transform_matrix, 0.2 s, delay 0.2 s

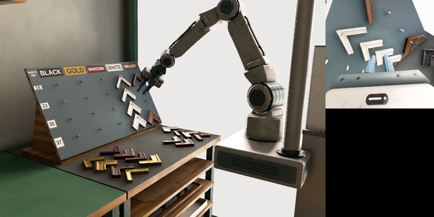R 678 -6 223, 68 3 -74, -49 -72 -48, 24. Camera -277 1203 449, 55 -81 -20, -82 -57 1
matrix: 0.547 -0.495 0.676 0.678 -0.690 -0.723 0.029 -0.006 0.474 -0.482 -0.737 0.223; gripper: 0.024

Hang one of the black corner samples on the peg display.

matrix: 0.696 -0.650 0.305 0.587 -0.685 -0.728 0.014 -0.058 0.213 -0.219 -0.952 0.133
